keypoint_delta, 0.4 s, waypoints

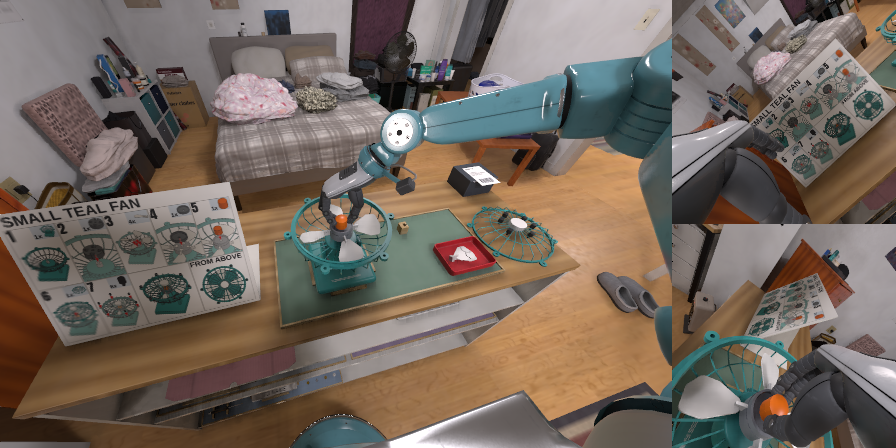R 11 356 364, 1 100 0, -100 1 8, 20, tips 14 27 124, 24 62 125, 6 63 126. L -467 233 26, 0 100 0, 25 0 -97, 96, tips 15 12 123, 21 -106 124, 4 -106 125. Base. Head -14 46. Camera 550, 0 72 70, 100 0 0

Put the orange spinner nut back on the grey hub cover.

R501501501482500490517500508t503519495i499492498m499489496 L500500500 B500499500
